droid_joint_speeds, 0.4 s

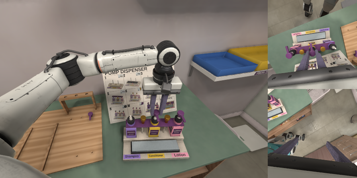R joints 17 115 10 113 -56 104 -155, 297 -412 387, 0 0 -100, 0 -100 0, 128. L joints 87 25 -80 90 87 -99 -88, 487 95 200, 1 0 -100, -47 88 0, 26. Torso joints 401. Base. Head 26 38. Camera 147 38 583, 71 34 -62, 44 -90 0

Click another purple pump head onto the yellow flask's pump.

[-0.03, 0.01, 0.01, -0.01, 0.00, -0.01, -0.01, 0.00, -0.08, 0.00, -0.04, -0.01, -0.07, 0.07, -0.02, 0.90, -0.001, 0.000, 0.000, 0.000, 0.00, 0.00]
